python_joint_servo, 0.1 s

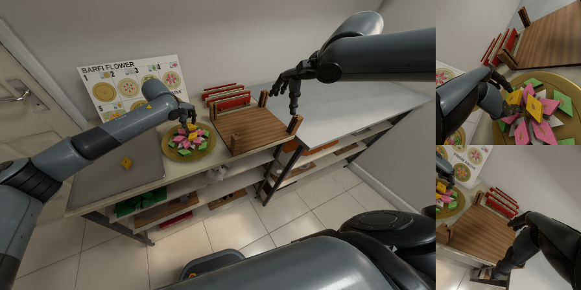R joints 24 134 -18 131 106 -40 39, 498 -347 229, 0 0 -100, 100 0 0, 96, tips 17 -13 122, 29 106 123, 6 107 125, -18 107 121. L joints 67 38 -61 93 59 -62 29, 647 -22 76, 0 1 -100, -78 63 1, 15, tips 16 -24 124, 25 -67 125, 6 -45 65, -13 -42 58. Torso joints 586. Camera 126 -20 499, 65 -17 -74, -25 -97 0
right.servo_j([0.421, 2.342, -0.317, 2.289, 1.855, -0.705, 0.681])
right.gripper.move(0.096)
right.move_thumb(0.017, -0.013, 0.122)
right.move_index(0.029, 0.106, 0.123)
right.move_middle(0.006, 0.107, 0.125)
right.move_ring(-0.018, 0.107, 0.121)
left.servo_j([1.165, 0.666, -1.061, 1.627, 1.027, -1.082, 0.507])
left.gripper.move(0.015)
left.move_thumb(0.016, -0.024, 0.124)
left.move_index(0.025, -0.067, 0.125)
left.move_middle(0.006, -0.045, 0.065)
left.move_ring(-0.013, -0.042, 0.058)
torso.move(0.586)

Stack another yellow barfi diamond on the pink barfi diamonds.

left.servo_j([1.160, 0.668, -1.063, 1.629, 1.021, -1.080, 0.511])
left.gripper.move(0.000)
left.move_thumb(0.017, -0.031, 0.123)
left.move_index(0.024, -0.060, 0.124)
left.move_ring(-0.013, -0.041, 0.058)
